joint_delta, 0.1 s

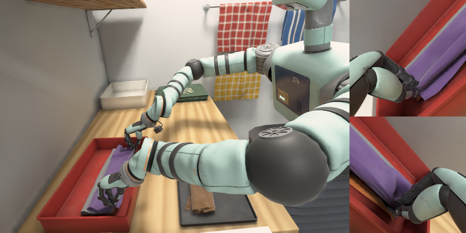R joints 87 40 -82 85 55 -75 107, 657 -83 823, 18 -1 -98, 98 -6 18, 0, tips 11 28 104, 17 38 104, 5 41 105. L joints 89 55 -91 88 53 -52 93, 671 184 822, 18 -1 -98, -98 5 -18, 0, tips 12 -33 105, 19 -42 105, 4 -41 105. Torso joints 181. Base. Camera 491 589 1258, -1 -90 -43, -100 3 -5

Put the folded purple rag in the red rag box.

R501500500498503503494500t502510497i499501499m499503499 L503502499499511504492500t502492496i498502498m499497499 B500500500
